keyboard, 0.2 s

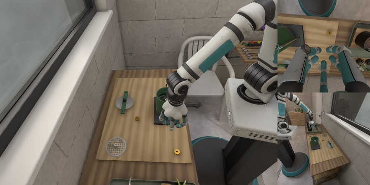R 118 660 452, 0 100 0, -80 0 -60, 33, tips 0 -25 147, 23 -8 147, 14 20 147, -15 20 146, -24 -7 147. Base. Camera 903, -5 70 71, 100 6 0

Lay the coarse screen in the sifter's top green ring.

> a23 f12 w1
